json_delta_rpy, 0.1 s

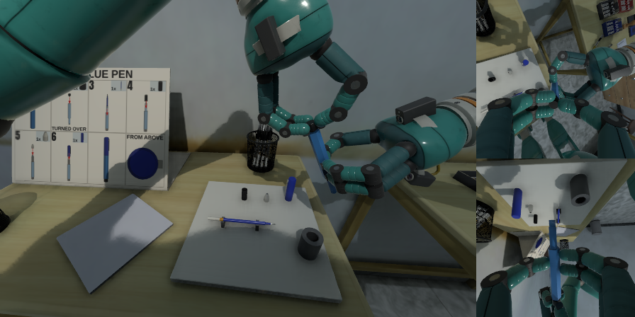R 420 -93 150, 1 88 -48, -100 0 -1, 11, tips 0 -16 130, 12 12 130, -12 12 130. L 421 -70 211, -1 -48 -88, -41 -80 44, 4, tips 0 12 129, 12 -9 130, -12 -9 131. Base. Head 6 32. Camera 197 9 296, 85 9 -52, 10 -99 0

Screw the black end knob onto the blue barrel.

{"right": {"grip": 0.00}, "left": {"position": {"x": 0.0, "y": 0.4, "z": -0.1}, "rotation": {"roll": 0.3, "pitch": -6.0, "yaw": -10.9}, "grip": 0.00, "index": {"index_x": 0.0, "index_y": 1.2, "index_z": -0.5}}}
